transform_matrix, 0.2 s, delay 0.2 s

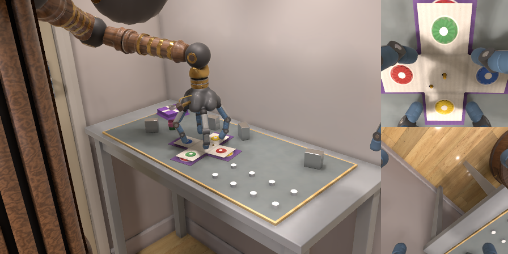R 482 -573 241, 0 0 -100, 0 100 0, 195, tips 0 -110 179, 109 0 179, 0 109 179, -109 0 179. L 547 151 52, 0 0 -100, -83 55 0, 108, tips 0 63 178, 64 0 179, 0 -64 179, -63 0 179. Camera -241 -773 598, 57 72 -39, 76 -64 -7
right matrix: -1.000 0.000 -0.002 0.482 0.000 1.000 0.002 -0.573 0.002 0.002 -1.000 0.241; gripper: 0.195; thumb: 0.000 -0.110 0.179; index: 0.109 0.000 0.179; middle: 0.000 0.109 0.179; ring: -0.109 0.000 0.179
left matrix: -0.551 -0.834 -0.004 0.547 -0.834 0.551 -0.005 0.151 0.006 0.001 -1.000 0.052; gripper: 0.108; thumb: 0.000 0.063 0.178; index: 0.064 0.000 0.179; middle: 0.000 -0.064 0.179; ring: -0.063 0.000 0.179

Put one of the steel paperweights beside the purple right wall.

right matrix: -1.000 0.001 -0.002 0.482 0.001 1.000 0.002 -0.573 0.002 0.002 -1.000 0.242
left matrix: -0.537 -0.844 -0.002 0.546 -0.844 0.537 -0.002 0.154 0.003 0.001 -1.000 0.055; thumb: 0.000 0.063 0.179; ring: -0.064 0.000 0.179
